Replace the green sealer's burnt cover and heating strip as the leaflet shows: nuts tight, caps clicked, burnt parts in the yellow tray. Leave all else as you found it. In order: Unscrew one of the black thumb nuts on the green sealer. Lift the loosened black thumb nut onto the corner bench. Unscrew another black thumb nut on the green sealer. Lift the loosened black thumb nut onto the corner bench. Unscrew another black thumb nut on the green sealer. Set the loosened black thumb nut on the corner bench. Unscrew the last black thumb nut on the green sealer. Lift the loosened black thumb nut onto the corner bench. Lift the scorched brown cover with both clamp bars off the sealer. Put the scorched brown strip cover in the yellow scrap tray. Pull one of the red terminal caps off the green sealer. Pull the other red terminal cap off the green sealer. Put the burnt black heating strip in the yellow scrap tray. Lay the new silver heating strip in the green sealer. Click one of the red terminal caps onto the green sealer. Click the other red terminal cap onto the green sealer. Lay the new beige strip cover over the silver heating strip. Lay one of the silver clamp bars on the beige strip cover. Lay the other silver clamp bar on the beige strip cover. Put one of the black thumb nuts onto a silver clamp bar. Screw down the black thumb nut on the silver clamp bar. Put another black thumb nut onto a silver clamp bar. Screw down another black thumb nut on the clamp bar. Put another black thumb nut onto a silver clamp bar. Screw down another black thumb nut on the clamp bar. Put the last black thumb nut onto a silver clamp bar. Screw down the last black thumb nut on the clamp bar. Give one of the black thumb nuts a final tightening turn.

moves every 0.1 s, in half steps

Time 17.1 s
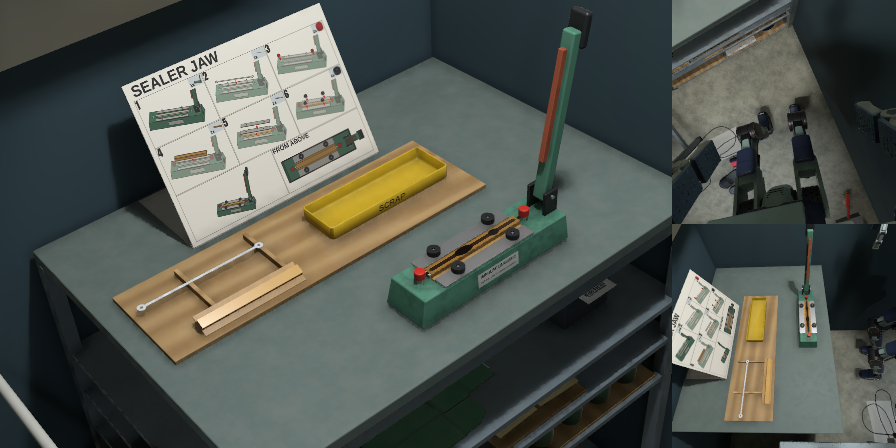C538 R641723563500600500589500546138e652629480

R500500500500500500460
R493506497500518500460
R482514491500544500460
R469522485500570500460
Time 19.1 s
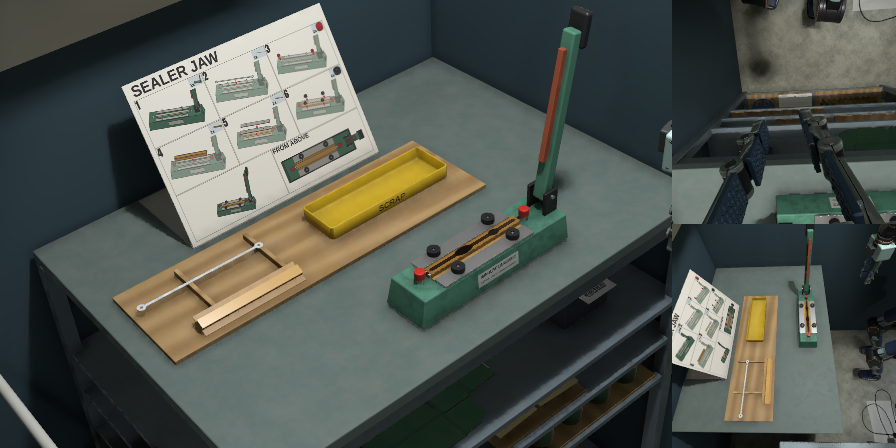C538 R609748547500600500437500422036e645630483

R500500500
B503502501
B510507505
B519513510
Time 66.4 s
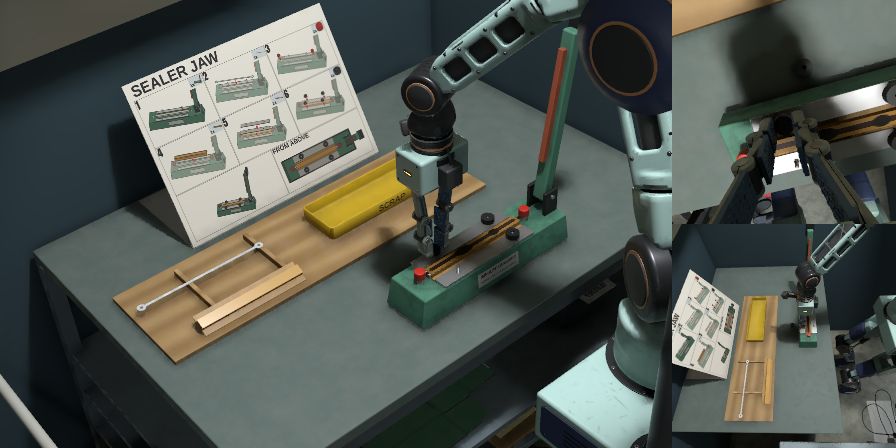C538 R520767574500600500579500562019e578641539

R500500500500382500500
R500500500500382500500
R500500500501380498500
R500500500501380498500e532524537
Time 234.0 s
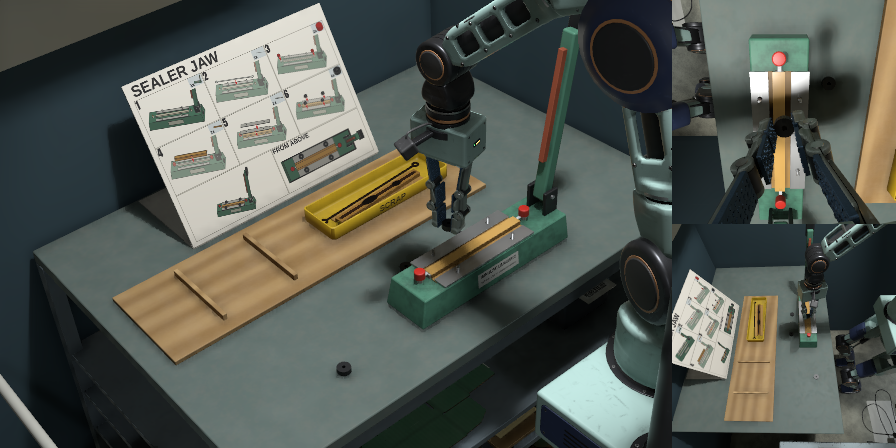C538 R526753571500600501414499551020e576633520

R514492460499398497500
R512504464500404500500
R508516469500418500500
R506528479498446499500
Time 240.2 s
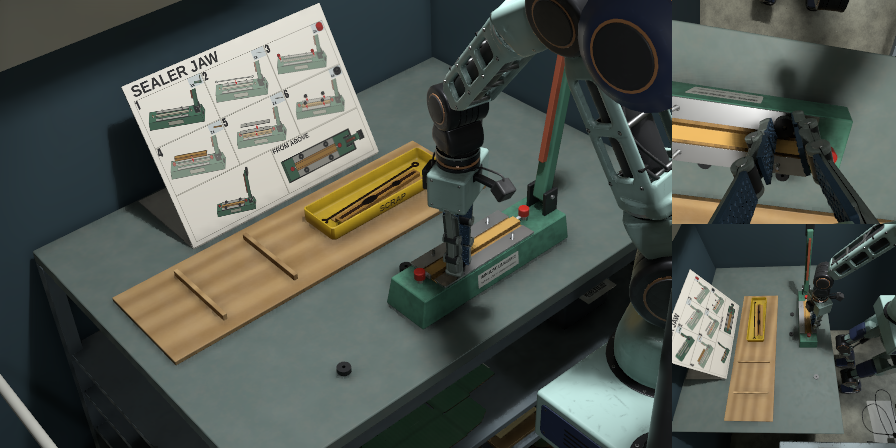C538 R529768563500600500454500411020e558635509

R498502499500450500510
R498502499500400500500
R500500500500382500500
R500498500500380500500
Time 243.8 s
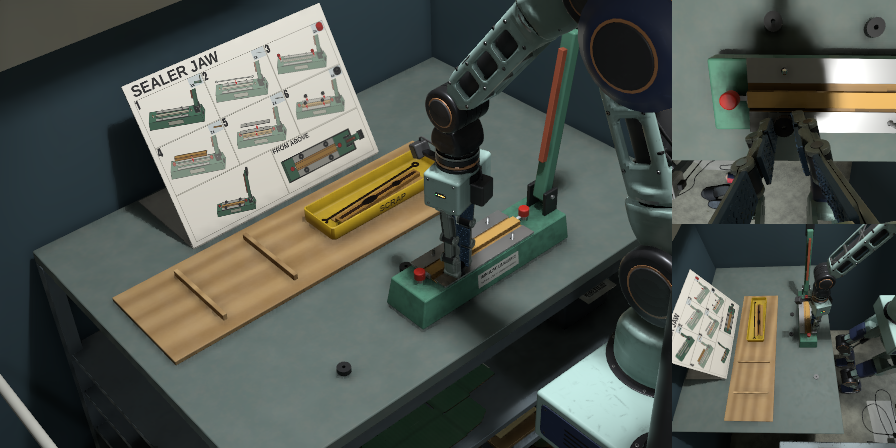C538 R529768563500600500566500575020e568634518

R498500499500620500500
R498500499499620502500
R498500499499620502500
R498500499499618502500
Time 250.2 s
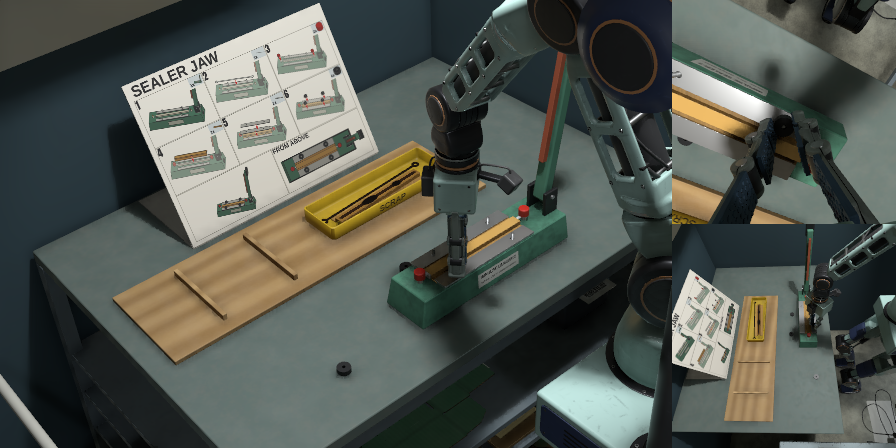C538 R529769563500600500473500404020e559635511

R498500499500568500500
R498500499500526500500e489502491
hold
hold
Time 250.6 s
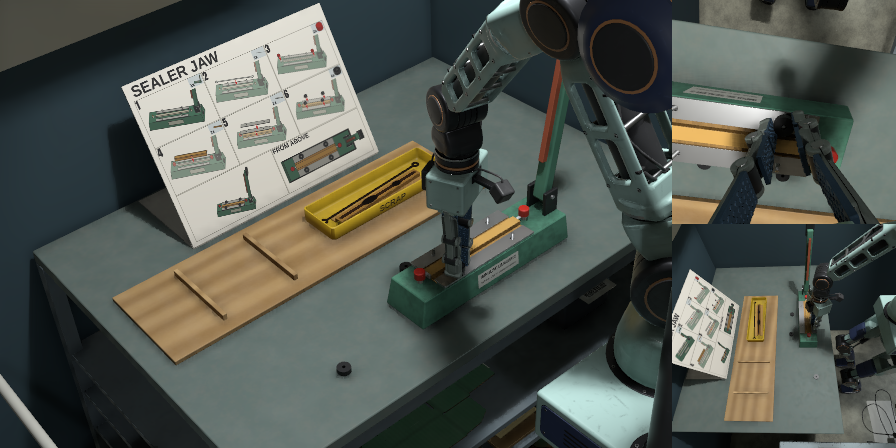C538 R529769564500600500453500411020e556636509

R498500499500448500510
R498500499500398500509
R500500500500382500500
R502502501500380500500
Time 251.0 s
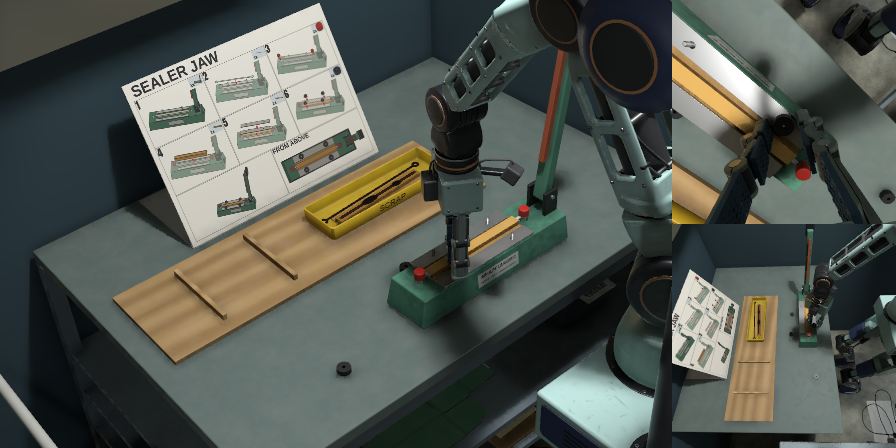C538 R529768563500600500521500402030e559635511

R500502500500380500500
R498502499500380500500
R500502500500380500500
R501502498500380500500
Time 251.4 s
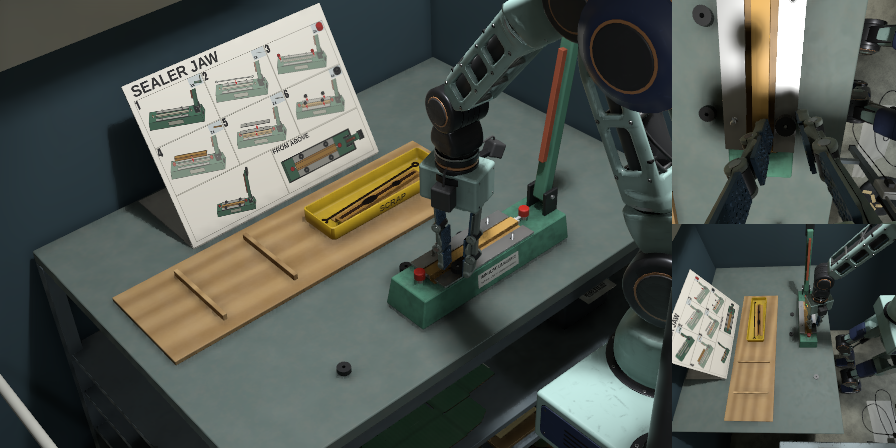C538 R529769564500600500590501456030e563634514

R501502498501380498500
R501502498501382498500
R501502498499380497500
R500502500498380499500
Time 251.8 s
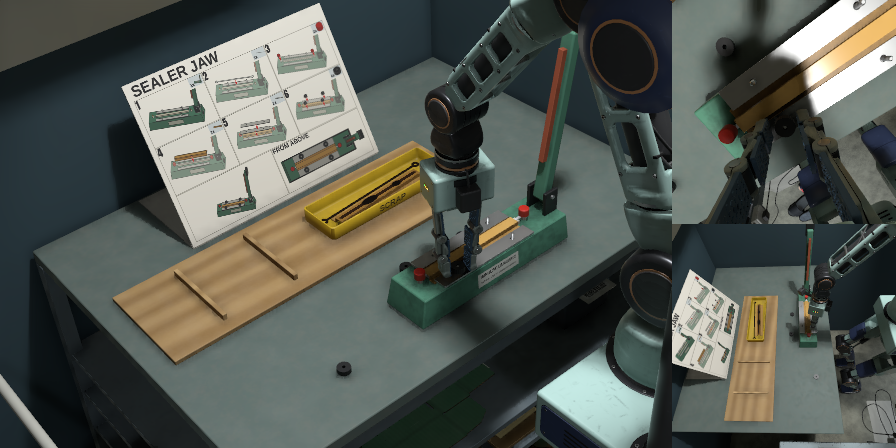C538 R529769563500600500591500542030e566634516

R500502500500382500500
R502500501500380500500
R500498500501382498500
R499500502501380498500
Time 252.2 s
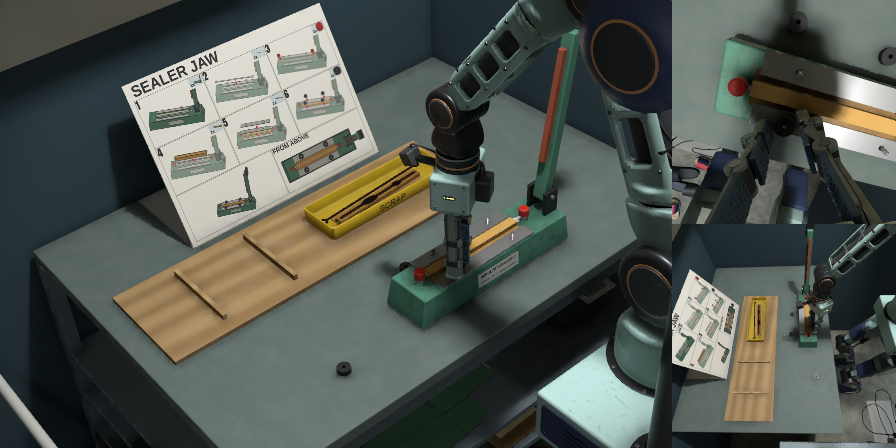C538 R529768563500600500523500597030e569634519

R497502501500382500500
R500502500500380500500
R500502500500380500500
R498502499498382499500
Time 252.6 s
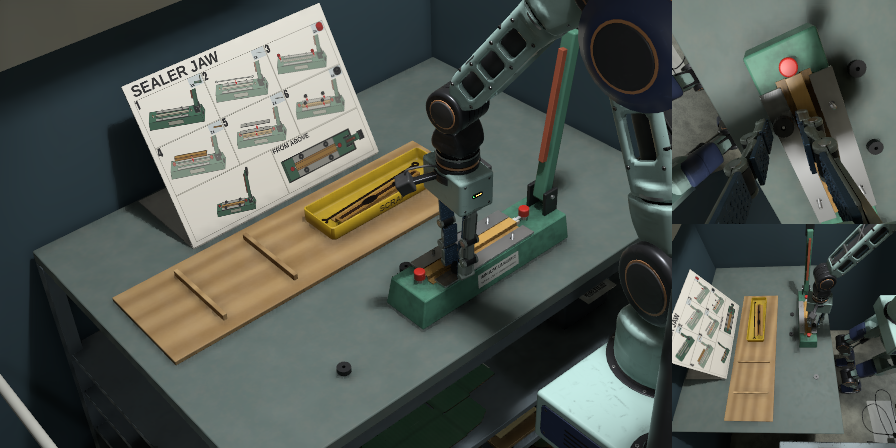C538 R529768564500600500438500579030e572634521

R500502500501380498500
R501502498500382500500
R501502498500380500500
R500502500501398498482
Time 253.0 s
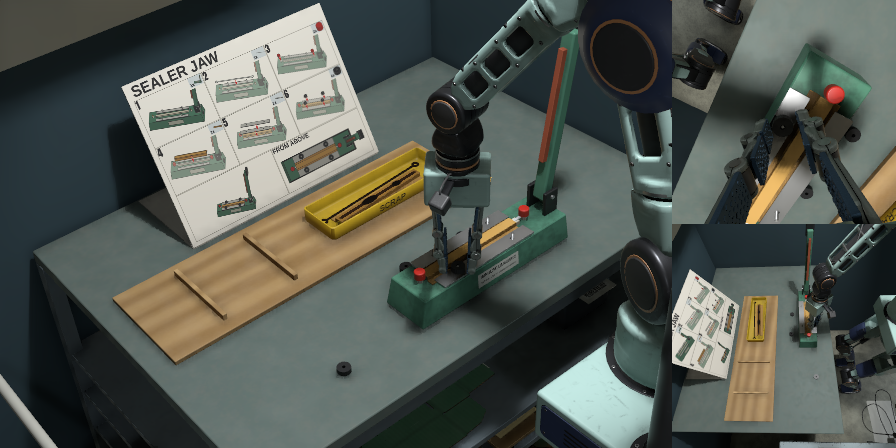C538 R529768564499600500401499512030e575635524

R501502498500480500500
R501502498498570499500
R500502500500612500500
R498500499500620500500
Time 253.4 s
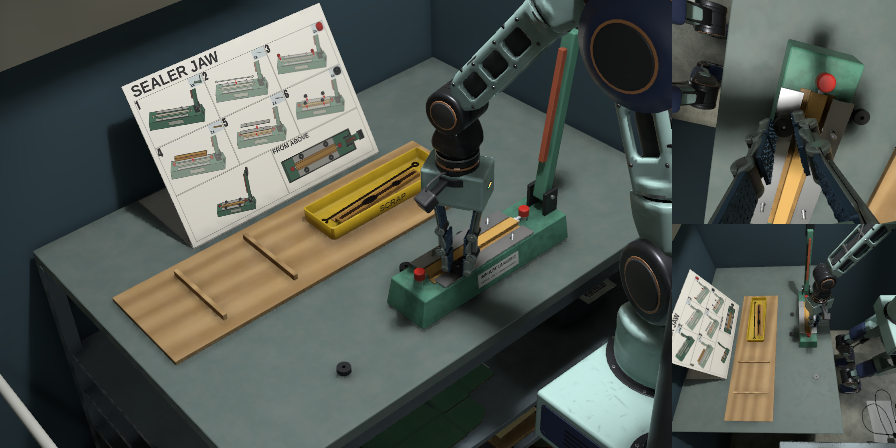C538 R529769563500600500407500538020e574634523

R498502499499622502500
R500502500499620502500
R499502502500622500500
R500502500500612500500
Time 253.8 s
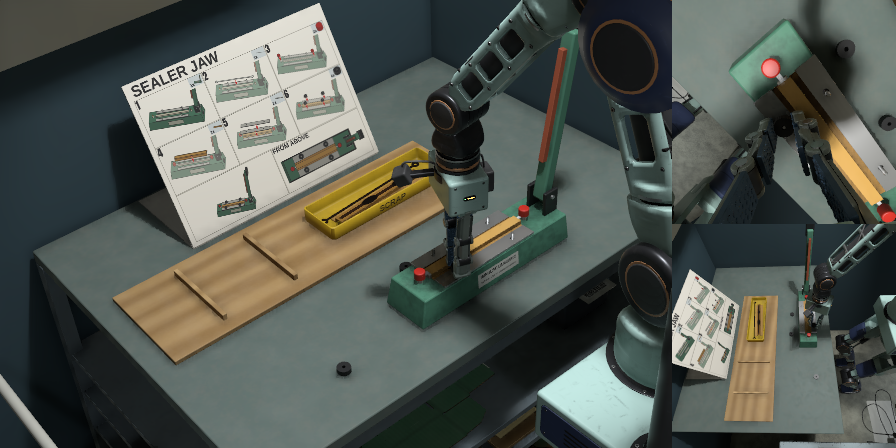C538 R529769563500600500483500598020e571634521

R500500500500586500500
R500500500498558499500
R500500500498542499500
R500500500500540500500
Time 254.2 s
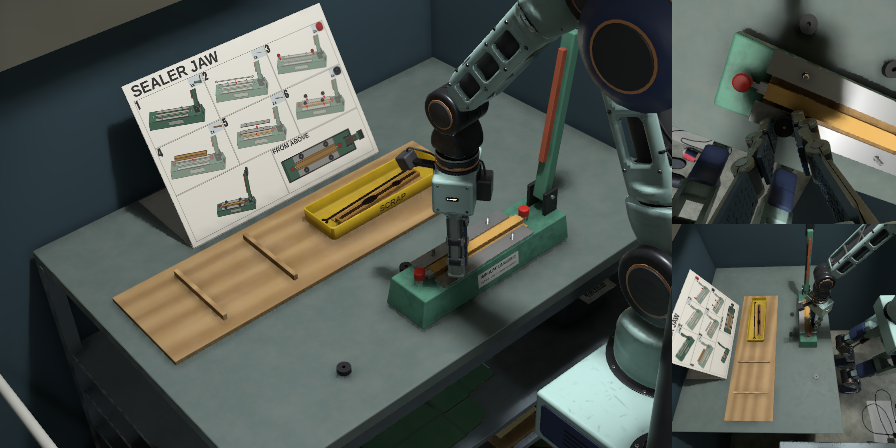C538 R529769563500600500527500596020e569634519

R500500500499540502500
R500500500499544502500
R500502500500572500500
R500502500498596499500
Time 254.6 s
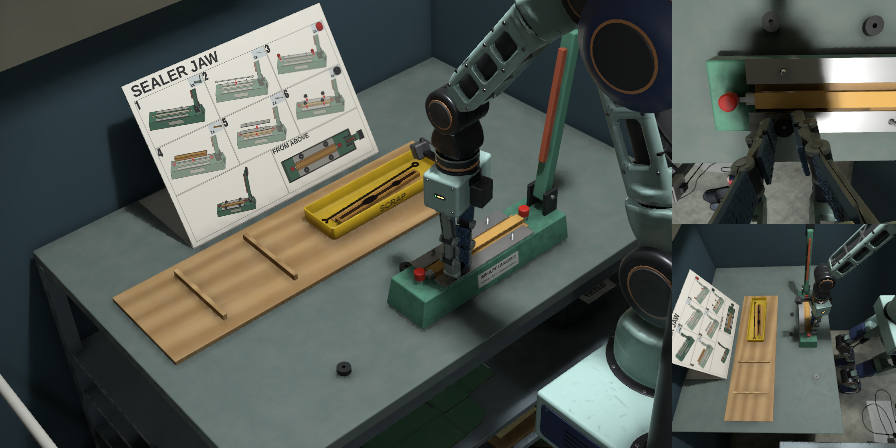C538 R529769563500600501559499580020e568634518

R500502500497582501500
R500502500499556502500
R500502500500542500500
R498502499500540500500
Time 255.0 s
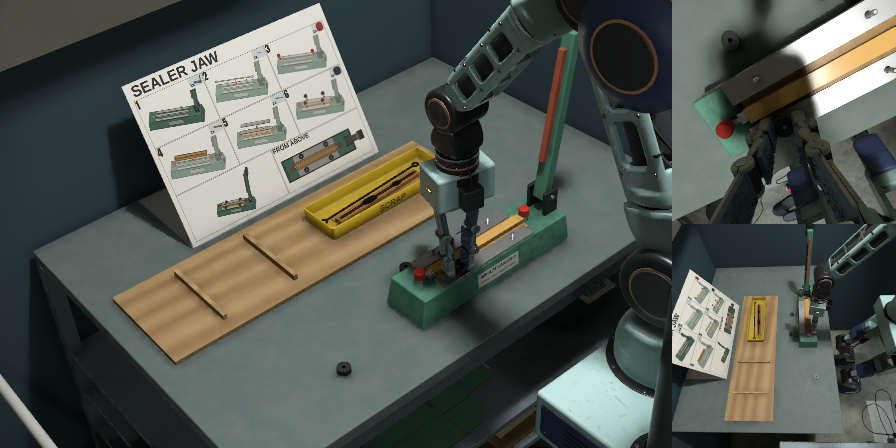C538 R529769563500600500590500543020e566634517

R498502499500538500500
R500502500499544502500
R500502500499572502500
R500502500500598500500
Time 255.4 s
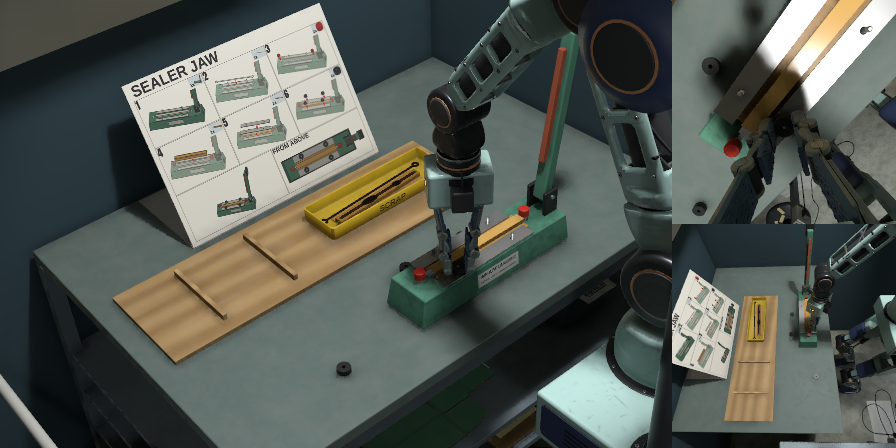C538 R529769563499600500600501505020e565634516

R500500500500496500500
hold
hold
hold
hold
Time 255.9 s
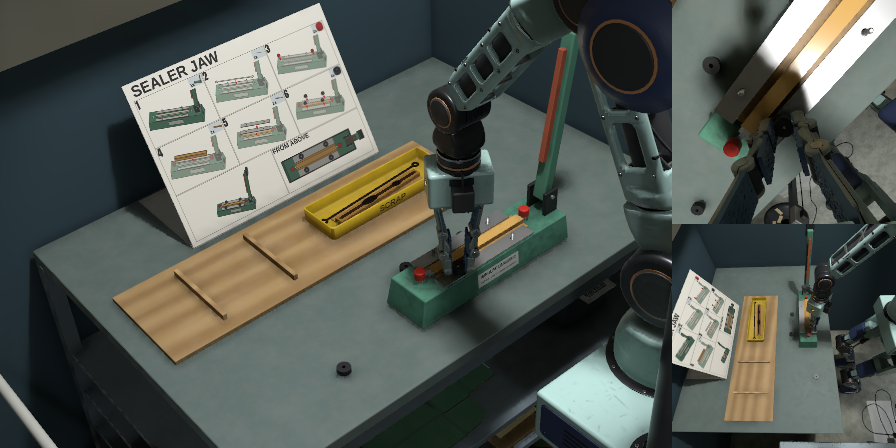C538 R529769563499600500600501506019e566634516

R500500500500500500516
hold
hold
hold
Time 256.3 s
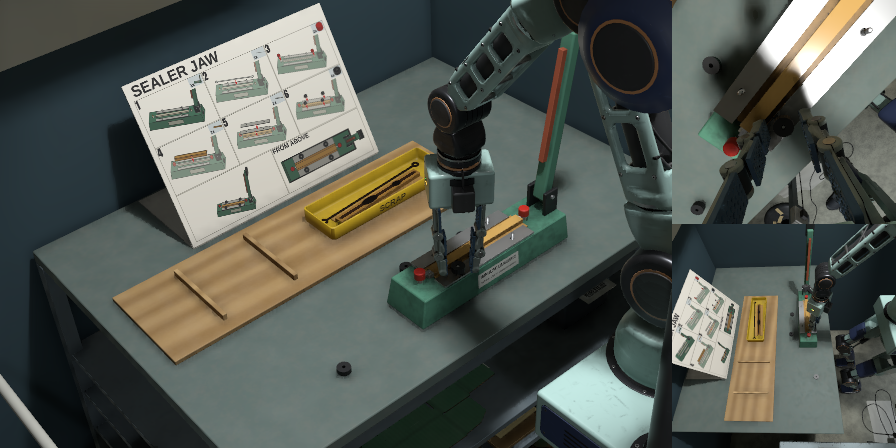C538 R529769563499600500600501506036e566634516

hold
hold
R500490500
R497478503500494500500
R482466517500474500500
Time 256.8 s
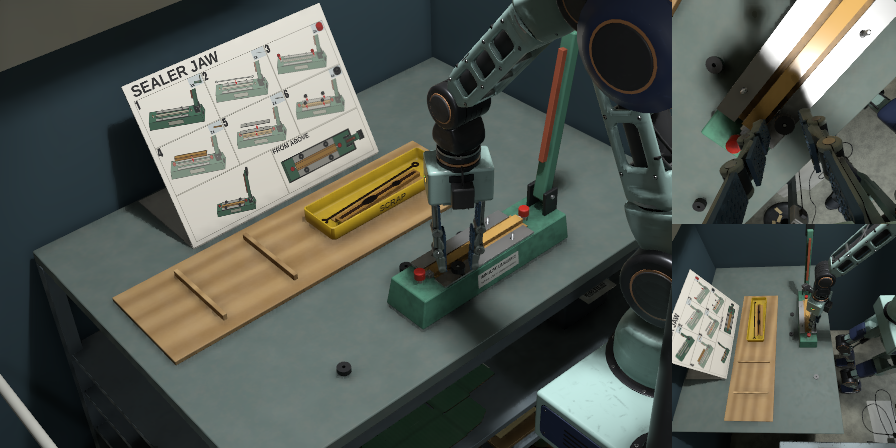C538 R529766564499600500600501508036e567633515

R465460533500450500500
R447462550501424498500
R437472559501408498500
R434504562500408500500
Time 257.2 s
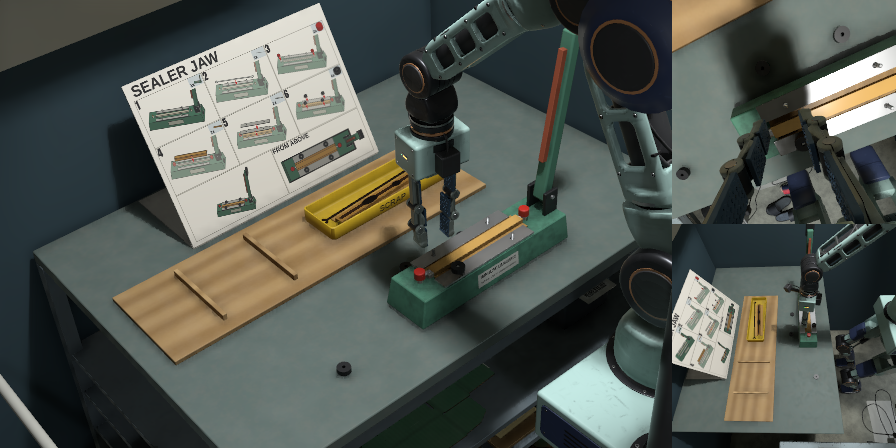C538 R518758573500600500582500557036e564636520

R441538556500418500500
R461566538500442500500
R480576518502470501500
R493564506504488502500
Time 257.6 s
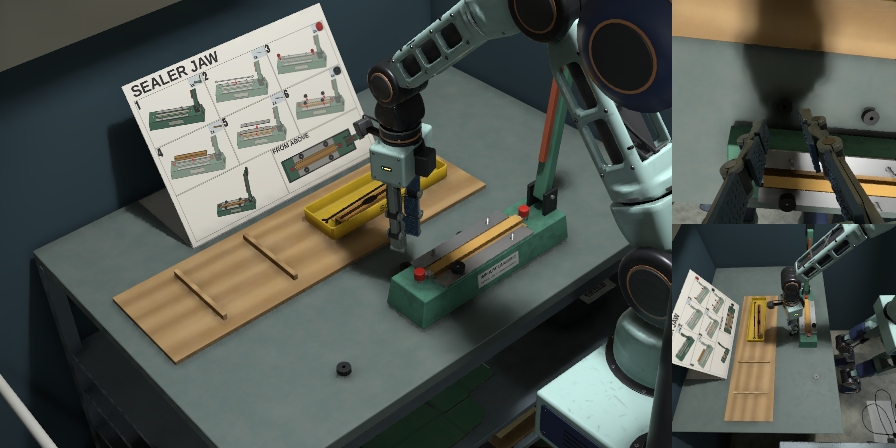C538 R509770582500600499549501587036e555645533

R497544501
R500522500501500503500
hold
hold
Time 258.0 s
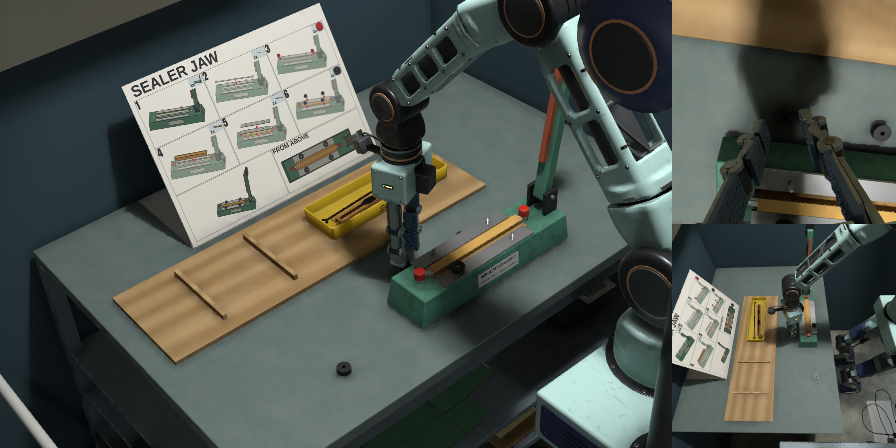C538 R509776582499600500548500588036e554647535

R498500499500500500500
R498500499
R500502500
R499518502
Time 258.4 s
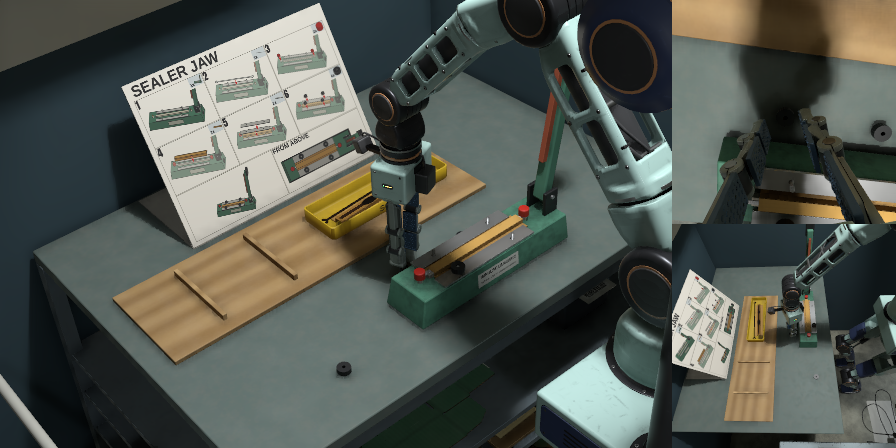C538 R509776582499600500548500588036e554647535

R499534502
R499536502
R500528500
R500514500
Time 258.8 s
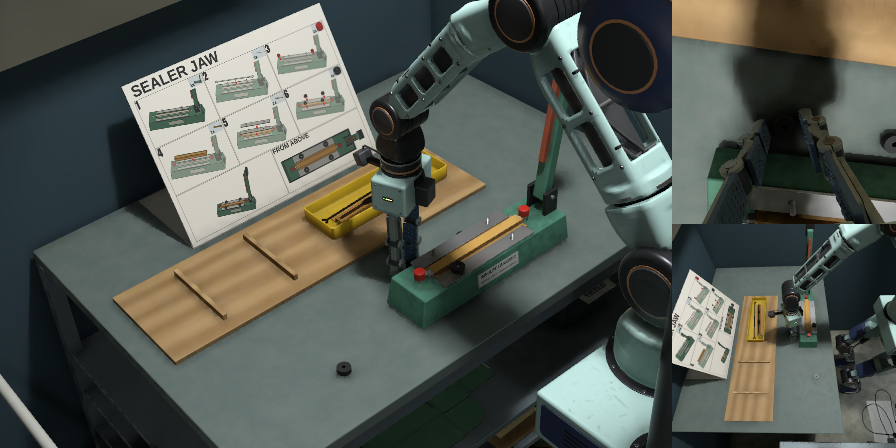C538 R509783583499600500548501588036e551650538

hold
hold
R500500500500500500475
hold
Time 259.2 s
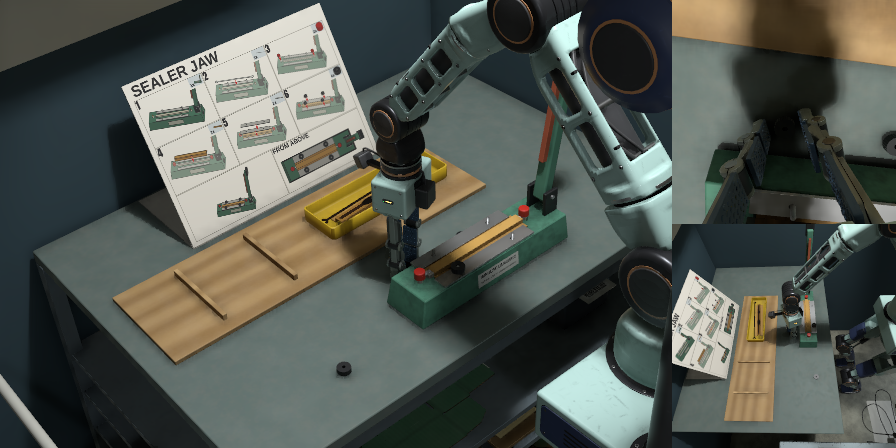C538 R509784583499600500548500588033e551650538

hold
hold
hold
hold
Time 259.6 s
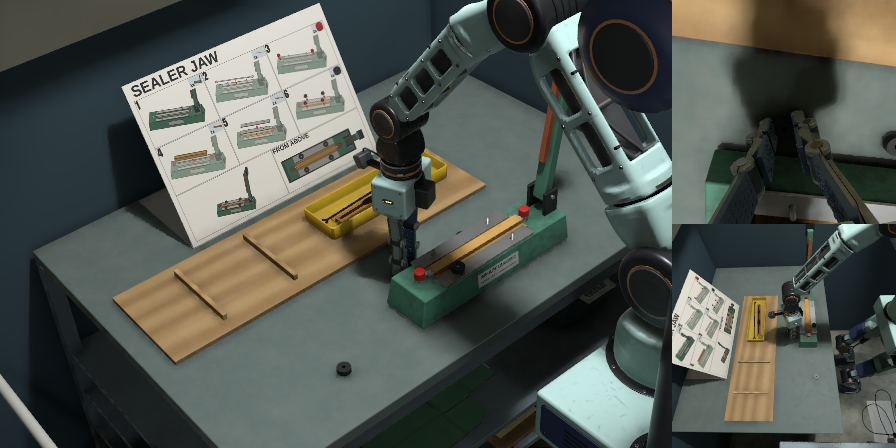C538 R509784583499600500548500588020e551650538

hold
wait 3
R500492500
R500480500
R501456498500496500500
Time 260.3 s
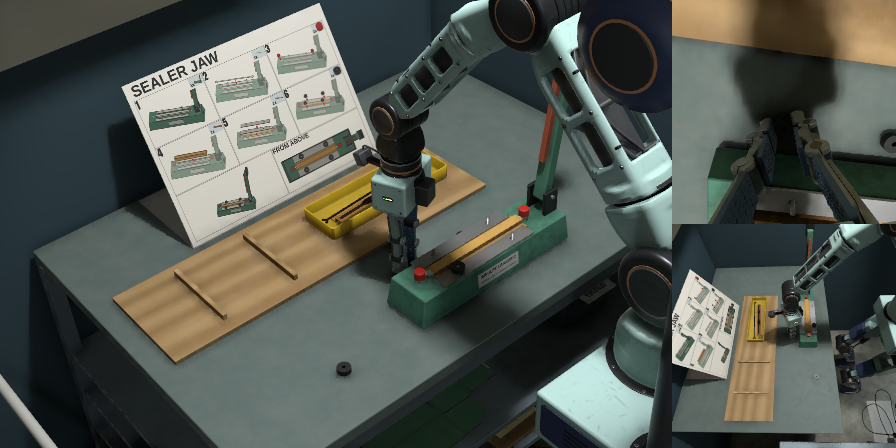C538 R509782583499600500548500588019e552649537

R503432499500488500500
R506410496500466500500
R510406491500440500500
R516430487499418497500
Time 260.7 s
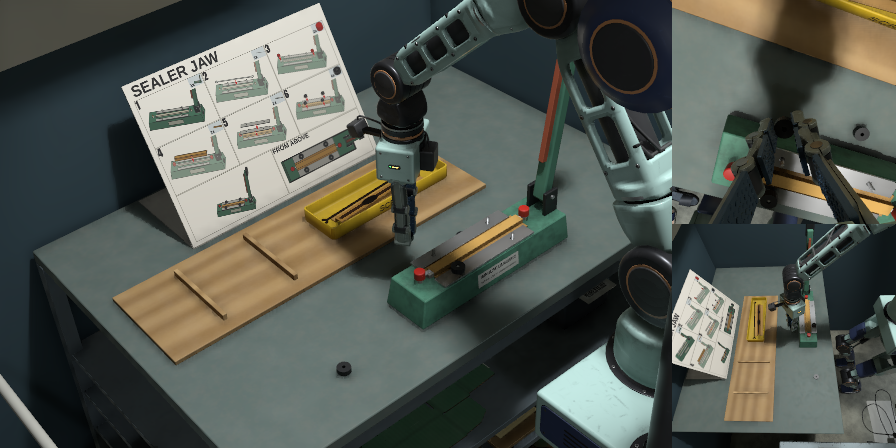C538 R510764582499600500524500597019e560642531

R519458486499404497500
R519480486498398499500
R519490486500398500500
R519496486500400500500
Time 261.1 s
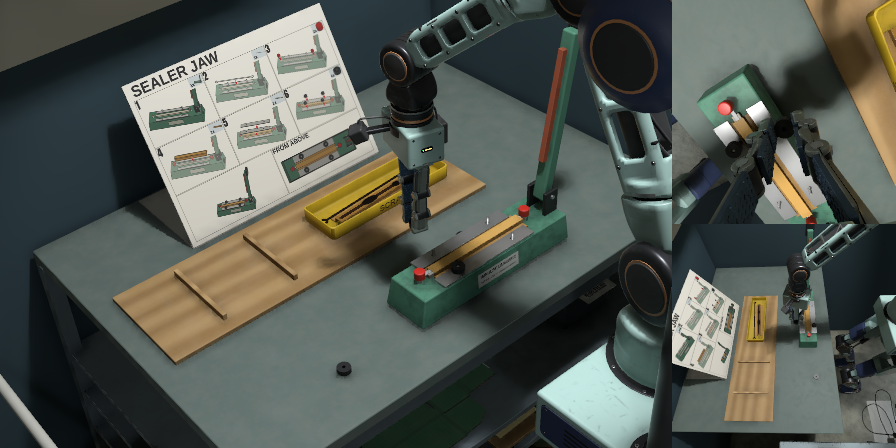C538 R513758579499600499461500592019e568638529

R517496485500398500500
R519498486501398498500
R519498486501400498500
R516502487500408500500
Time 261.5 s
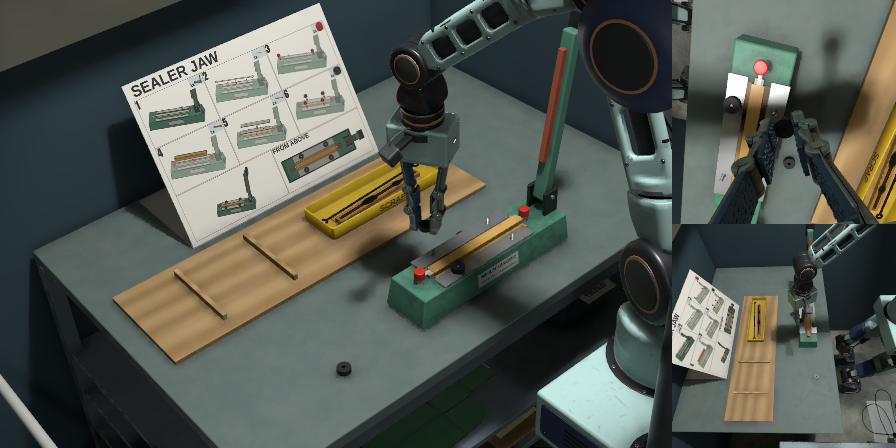C538 R517757576500600500408500539019e573637529

R513506488498420499500
R510510491498440499500
R507512494500462500500
R503510497500480500500
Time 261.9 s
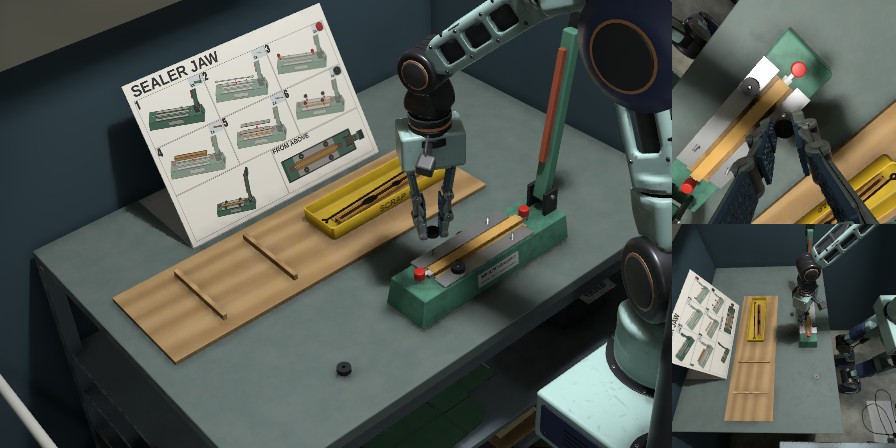C538 R520759573500600499401500484019e575637530

hold
hold
hold
hold
R499504502
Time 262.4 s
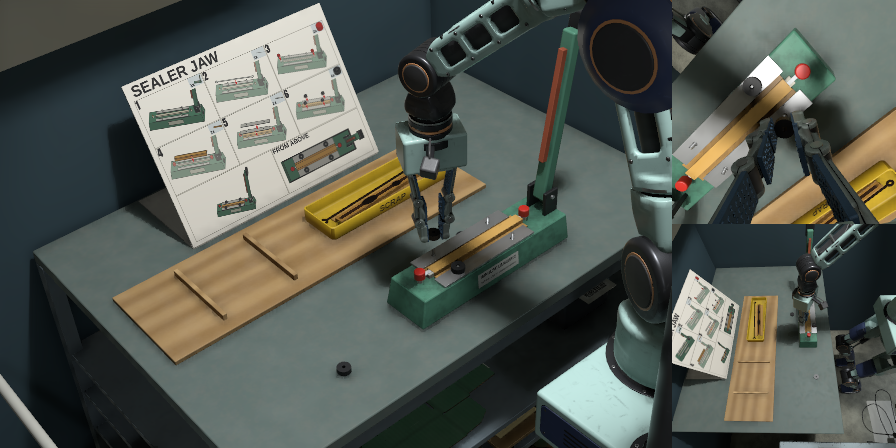C538 R520760573500600499402500482019e575637530

R498508504
R498510504
R499510502502500501500
R500510500
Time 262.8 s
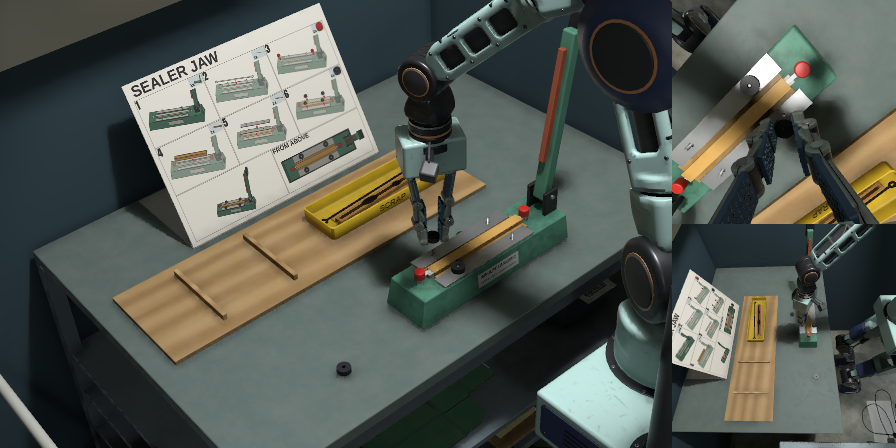C538 R520761574500600499402500482019e575638531

R500510500
R499510502
R500510500
R500510500
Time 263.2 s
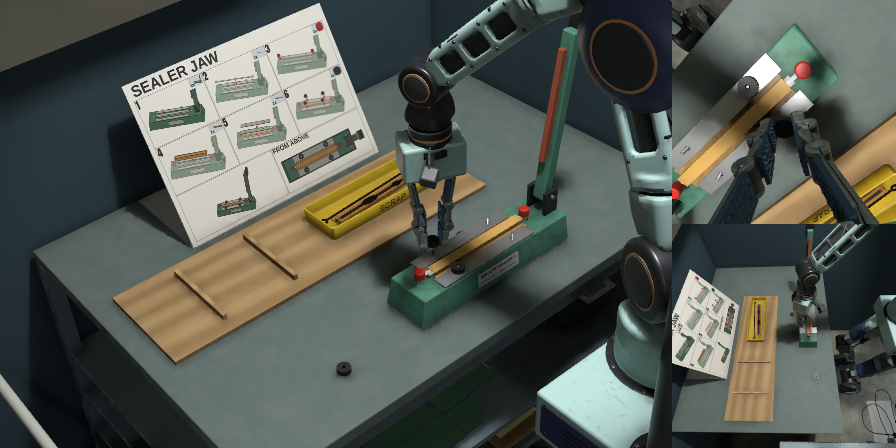C538 R520764574500600500402500482019e574638532

R500510500
R500510500
R500510500
R500510500
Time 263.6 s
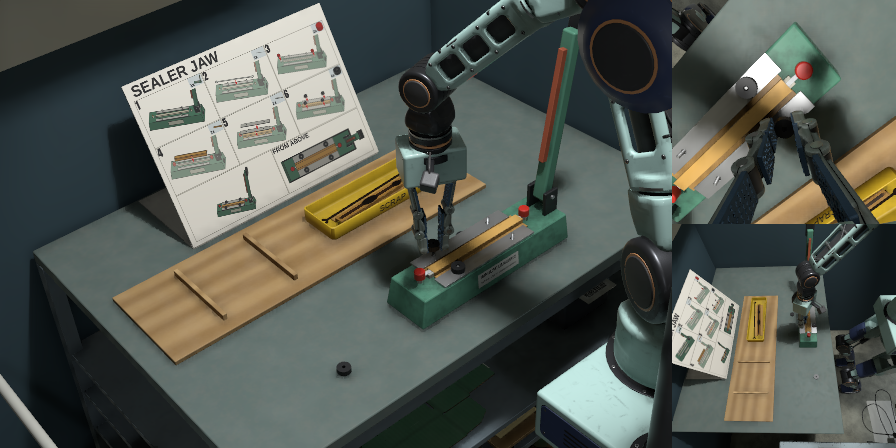C538 R520766574500600500402500482019e574639534

R500512500
R500516500
R499496502
hold
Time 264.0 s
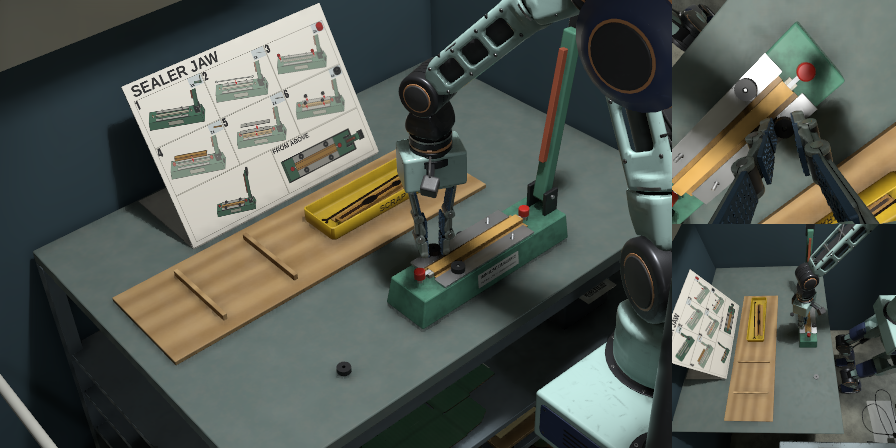C538 R520768574500600499402500482019e573640535

R497484501
hold
hold
hold
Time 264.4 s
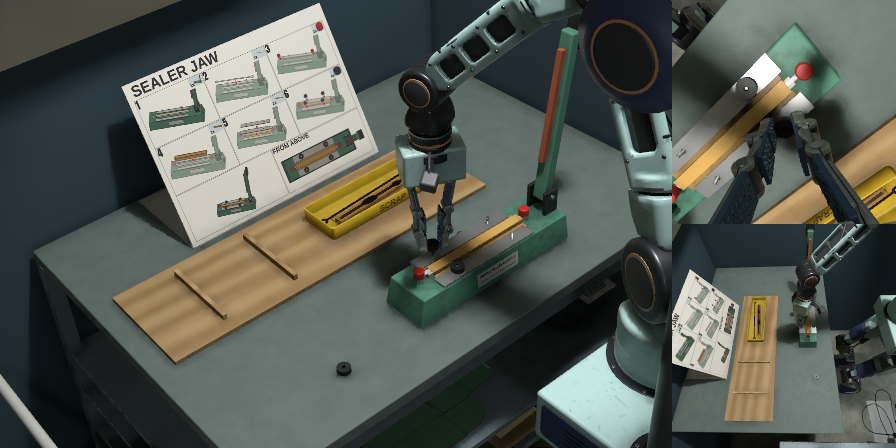C538 R520766574500600500402500482019e573639534

R503502499
R503500499
R501498498
R501498498
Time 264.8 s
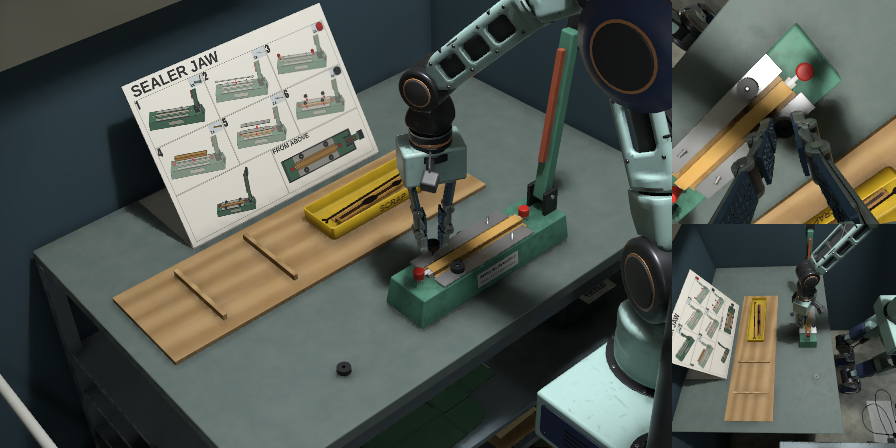C538 R520765574500600500402500482019e574639533

hold
R502506501
R500510500
R500510500
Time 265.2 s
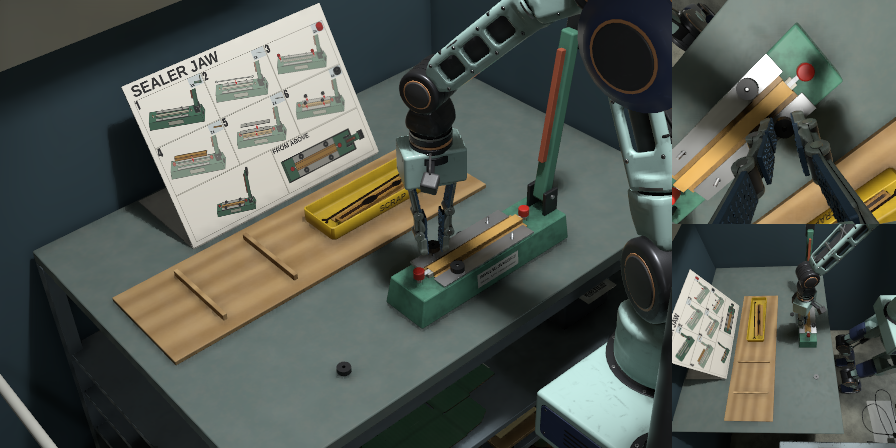C538 R520767574500600500402500482019e573639534

R501510498
R501510498
R501510498
R501508498
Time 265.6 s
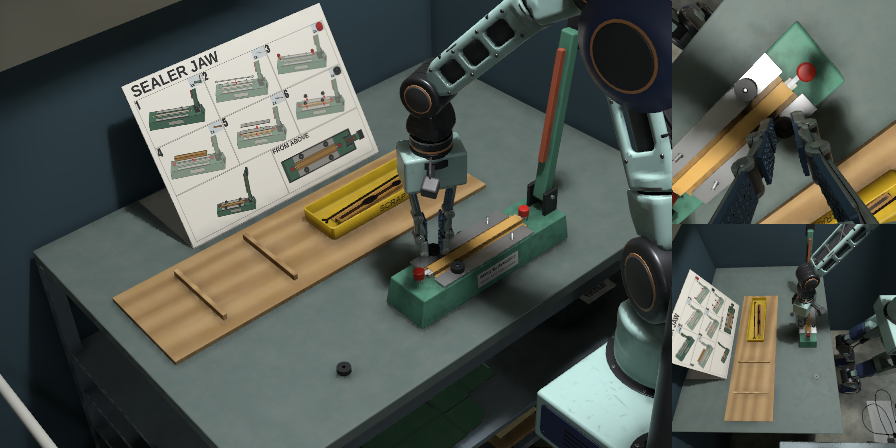C538 R520768574500600500402500482019e573640535

R501510498
R500500500500500500500
hold
hold
hold
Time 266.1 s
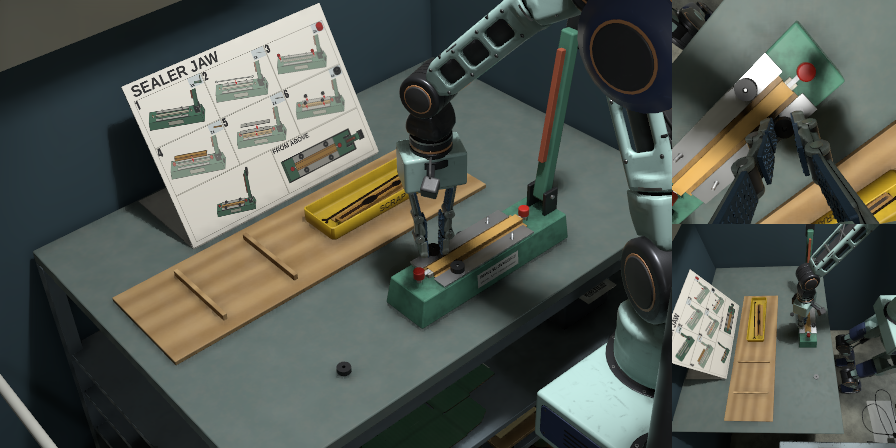C538 R520768574500600500402500482019e573640535

hold
hold
R499500497498548499500
R498500499499598502500
R498500499499616502500
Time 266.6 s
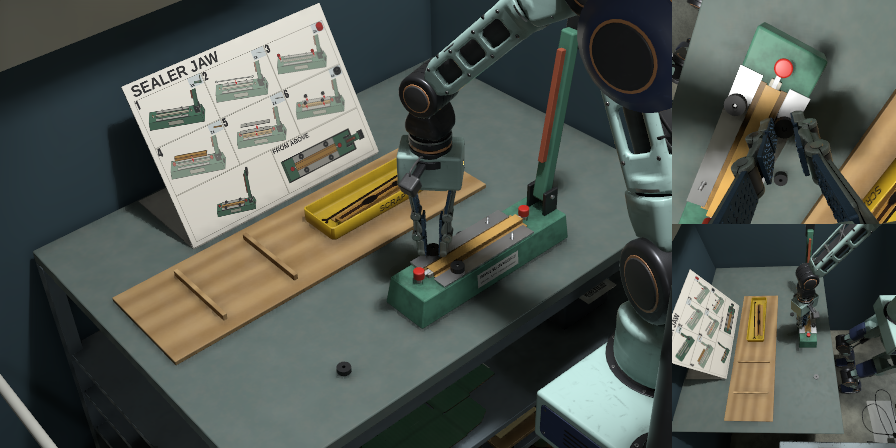C538 R520768574500600500404500528019e571639533

R498500499499620502500
R498500499500618500500
R500500500500620500500
R500500500499620502500
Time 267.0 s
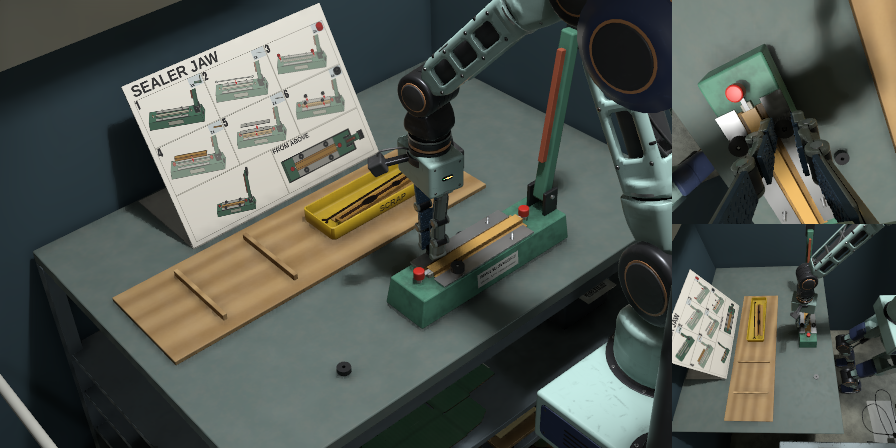C538 R520768574500600500462500592019e567639529

R500500500499618502500
R501500498500620500500
R501500498498620499500
R501500498498620499500
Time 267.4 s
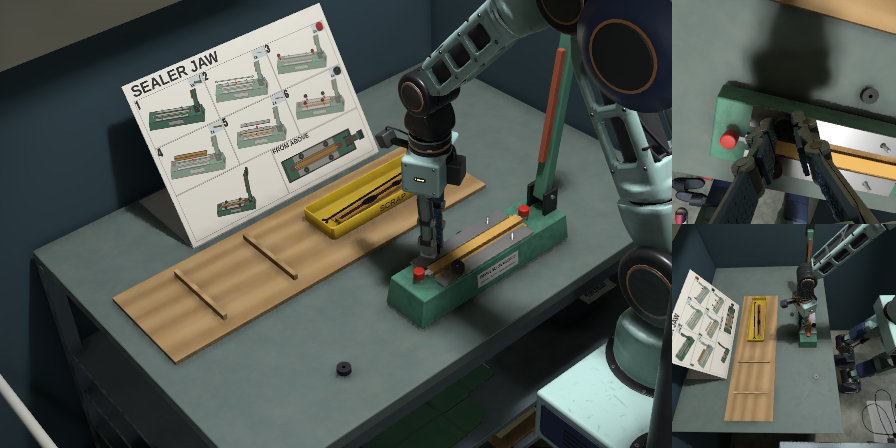C538 R520768575500600500549500587019e563638526

R501500498500620500500
R501500498499618502500
R502500496499620502500
R502500496497620501500
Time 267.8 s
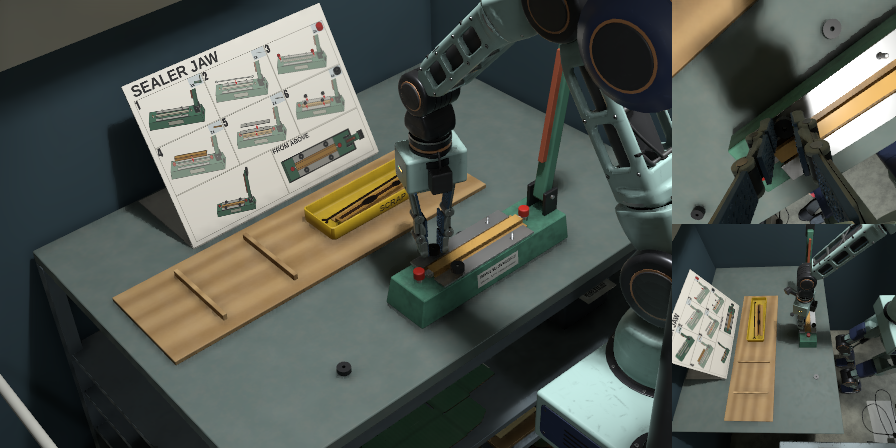C538 R520768575500600501596500528019e558639522

R502500496497620501500
R502500496499618502500
R502500496499620502500
R502500496499618502500
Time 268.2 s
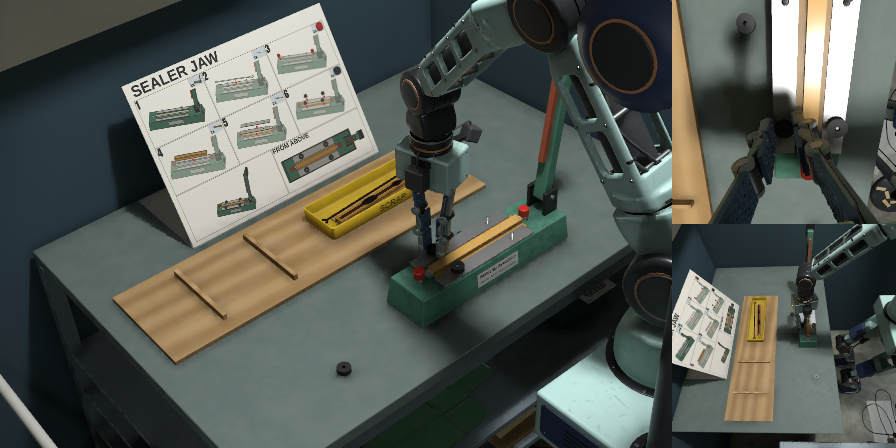C538 R520768575500600500574500433019e554639519

R500500496499618502500
R500500496500618500500
R500500496500618500500
R500500496499618502500
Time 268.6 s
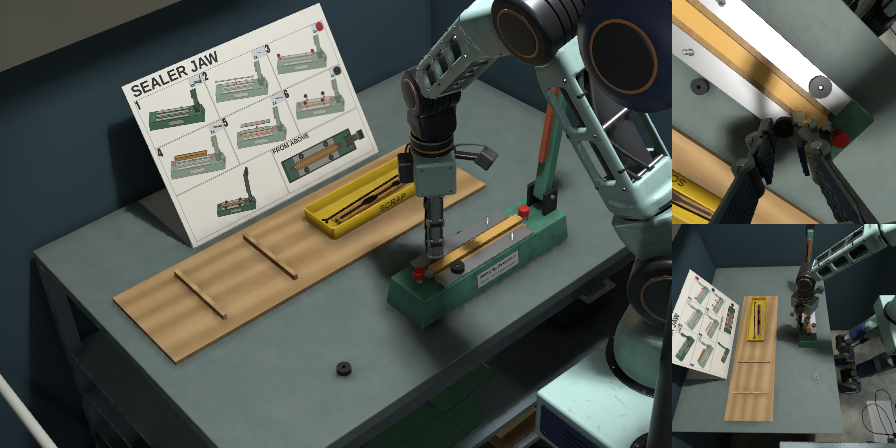C538 R520768575500600500495500400019e549640515

R500500496499610502500
R499500497500570500500
R499500497498524499500
hold
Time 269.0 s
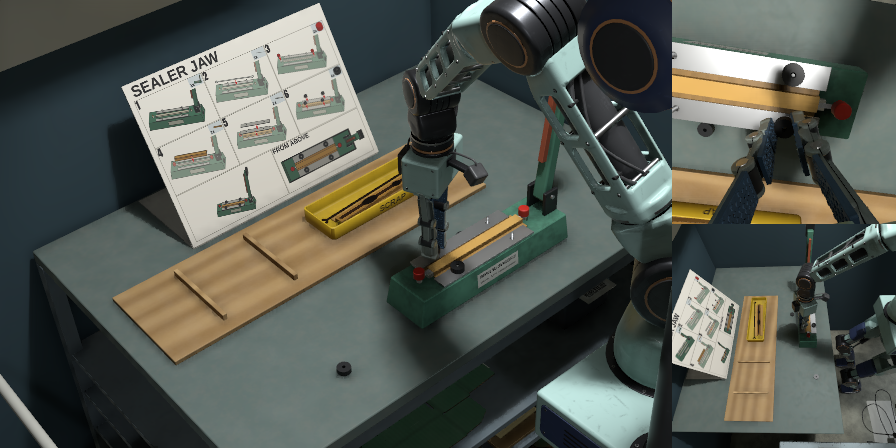C538 R520768574500600500454500411019e546641512

hold
R499500497500450500510
R499500497500400500500
R499500497500378500500
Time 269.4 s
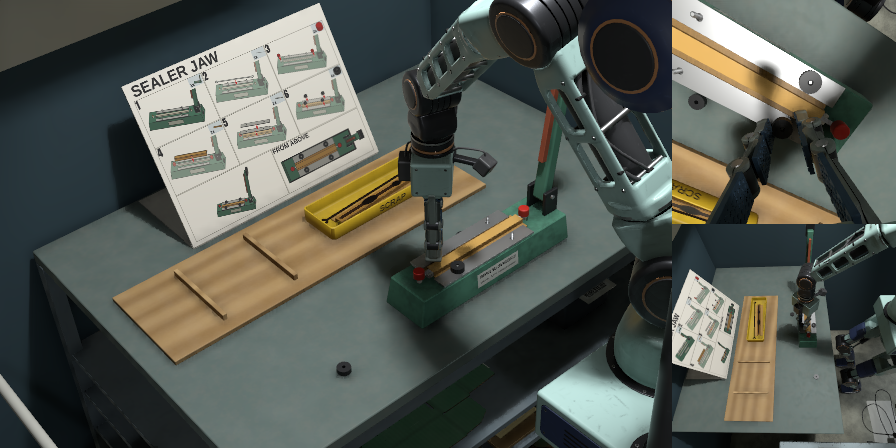C538 R520768574499600500500500400030e549640514

R499500502501380498500
R499500502501382498500
R500498500500382500500
R500500500500380500500
